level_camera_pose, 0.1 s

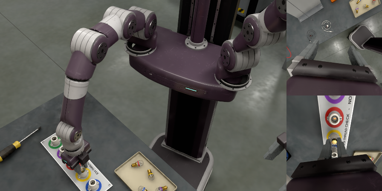R -227 1001 579, 1 100 0, 59 -1 81, 21. L 356 732 410, -33 94 -11, -8 9 99, 94. Base. Camera 1059, 0 73 68, 100 0 0
R443750395501600500559499581021 L589683352467594489492509599094 B500500500

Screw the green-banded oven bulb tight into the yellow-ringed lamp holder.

R443750394501600500590499544017
